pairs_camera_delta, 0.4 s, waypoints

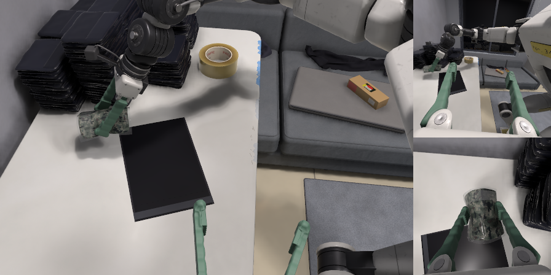R -250 -45 964, -54 64 54, -19 -72 66, 65. L 58 115 538, 18 -67 72, 98 18 -8, 124. Camera 762, 1 -68 -73

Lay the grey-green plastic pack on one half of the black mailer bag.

R: position x=+85 y=+8 z=+15 rotation rx=-0.1 ry=-1.8 rz=-3.9 grip=-1 | L: position x=+0 y=+0 z=+0 rotation rx=-0.1 ry=+0.0 rz=+0.0
